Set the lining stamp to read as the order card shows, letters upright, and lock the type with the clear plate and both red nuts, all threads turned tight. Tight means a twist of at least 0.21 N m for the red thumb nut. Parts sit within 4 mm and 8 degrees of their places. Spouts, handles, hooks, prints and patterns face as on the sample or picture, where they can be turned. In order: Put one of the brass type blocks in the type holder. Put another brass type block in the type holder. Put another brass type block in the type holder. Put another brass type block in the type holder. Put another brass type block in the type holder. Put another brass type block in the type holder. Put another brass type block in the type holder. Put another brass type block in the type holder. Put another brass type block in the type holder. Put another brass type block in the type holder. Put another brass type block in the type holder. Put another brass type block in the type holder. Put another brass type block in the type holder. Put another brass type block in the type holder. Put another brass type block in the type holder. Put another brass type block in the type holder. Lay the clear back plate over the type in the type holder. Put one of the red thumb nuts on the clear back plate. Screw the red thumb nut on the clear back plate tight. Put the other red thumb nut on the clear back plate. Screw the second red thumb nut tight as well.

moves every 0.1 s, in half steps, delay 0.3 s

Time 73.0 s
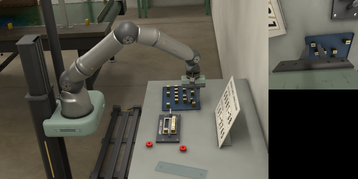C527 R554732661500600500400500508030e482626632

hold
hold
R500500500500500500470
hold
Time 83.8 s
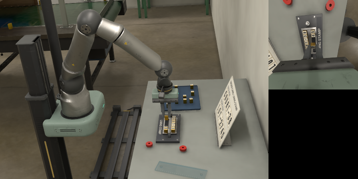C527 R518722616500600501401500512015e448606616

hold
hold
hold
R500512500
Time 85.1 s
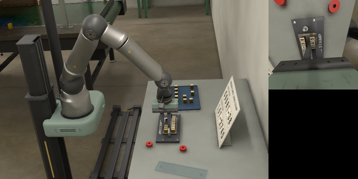C527 R516733612500600501401500512015e453611612

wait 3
R500500500500500500510
R500500500500500500505
hold
hold
R500494500
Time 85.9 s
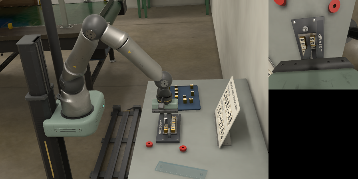C527 R516733612500600500401500512025e452611612

R500482500
R504468507
R515460527
R528460550500500500510
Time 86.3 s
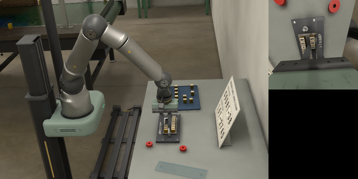C527 R516733612500600500401500512020e452610612

R541472572
R549486583500498500500e535508525
R550494588e543514522
R550498588500498500500e547518527
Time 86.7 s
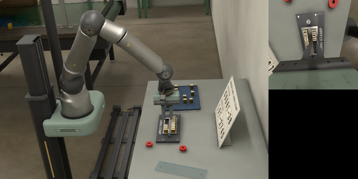C527 R520725618500600500401500512027e451607617

R551500589e547520530
R550502588500498500500e549524531
R550500588500498500500e549524534
R550500588500498500500e549526537
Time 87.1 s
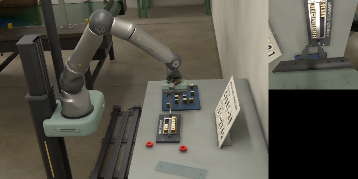C527 R531723637500600500401500511030e460610623

R550502588e549530537
R550506588501498499500
R549510586
R543518575500498500500
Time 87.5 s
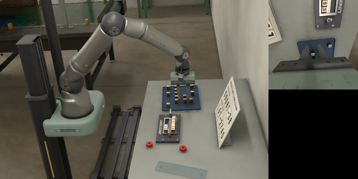C527 R542723657499600500400499510030e471616631

R530528555
R519530532
R508520514
R503512503
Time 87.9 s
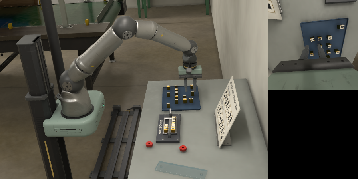C527 R553725676499600500400499508030e482624640

R500506500
hold
R500500500
hold
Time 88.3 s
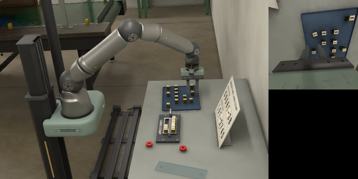C527 R555730680499600500400499508030e486628643

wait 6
R493500481500490500492
R487500466500482500500e490492469
R484500457500480500500e485490464
R487500463500482500500e487490471
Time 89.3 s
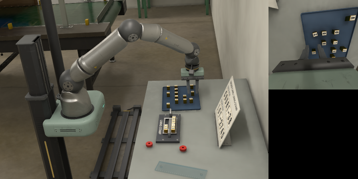C527 R555730680500600500400500508030e486628643

R491500479500490500500e491494484
Re496498496
R500500500500500500500
hold
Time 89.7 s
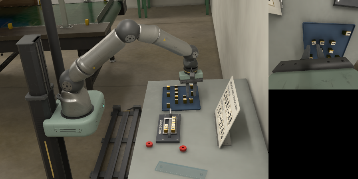C527 R552730672500600500400500494022e483626637

hold
hold
R500506500
R503512500
R503516500
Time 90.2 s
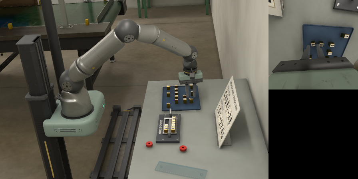C527 R552730671500600500400500493022e482626636

R500518500
R499516499
R500512500
R500506500
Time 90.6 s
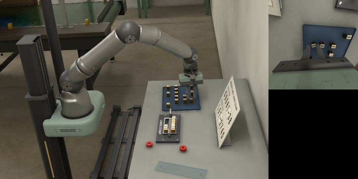C527 R552733671500600500400500493022e483627636

R500502500
R500500500500500500478
hold
hold
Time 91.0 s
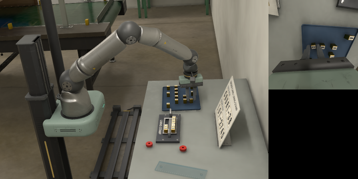C527 R552735671500600500400500493022e484628636

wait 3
R500486500
R497470497
R488454481500502500500
R476448460500504500500e460462475
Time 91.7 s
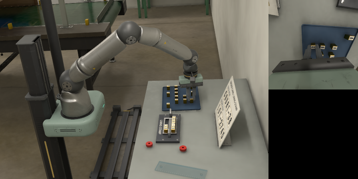C527 R552735671500600500400500493015e484628636

R462458440500506500500e450460465
R452476424500508500500e447460465
R448488419500510500500e449464466
R447496418500510500500e450470468
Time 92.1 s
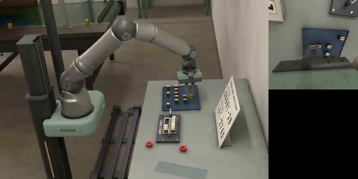C527 R550728668500600500400500494015e478622634

R447500418499508501500e450474470
R448500417499508501500
R448500417500510500500
R447500418501510501500
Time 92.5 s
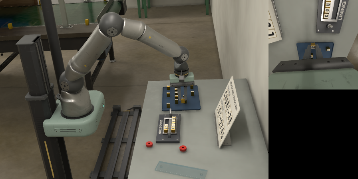C527 R540723652501600500400501500015e466614626

R448500419500508500500
R451502422500508500500e460486478
R462508440e472494477
R474514458499502501500e486500483
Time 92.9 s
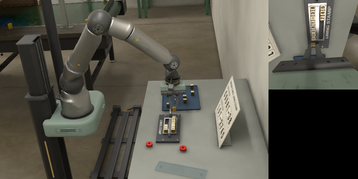C527 R526723631500600500400500508015e456608621

R486514480e497504491
R495512491
hold
hold
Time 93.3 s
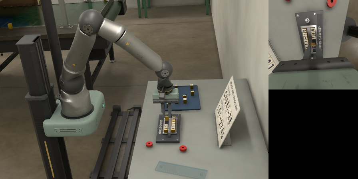C527 R518725617500600500401500512015e449607616

hold
R500512500
R500524500
R500528500
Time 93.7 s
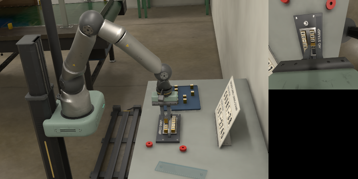C527 R517726616500600500401500512015e449607616

R500522500
R500518500
R500516500
hold
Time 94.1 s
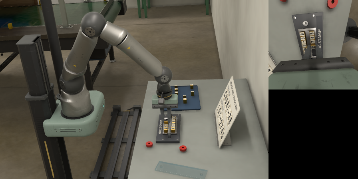C527 R517731616500600500401500512015e452609615

hold
R500502500500500500510
R500502500500500500505
hold
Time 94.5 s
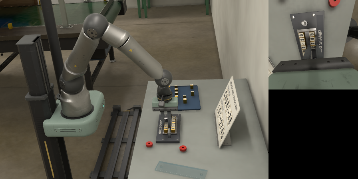C527 R517733616500600500401500512015e454610614

hold
R500498500
R500484500
R501468501
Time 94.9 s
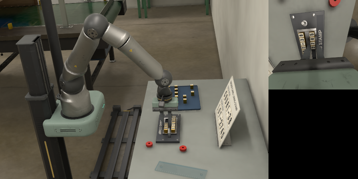C527 R517734616500600500401500512020e454610614

R508456520
R519452540500500500510
R529466566e508494523
R537486586
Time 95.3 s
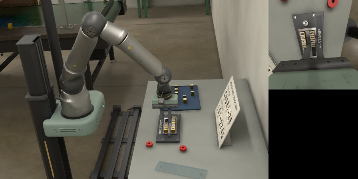C527 R517730616500600500401500512020e452609615

R541498593
R543500594500498500500
R541500593
R540500594501498499500e543518528
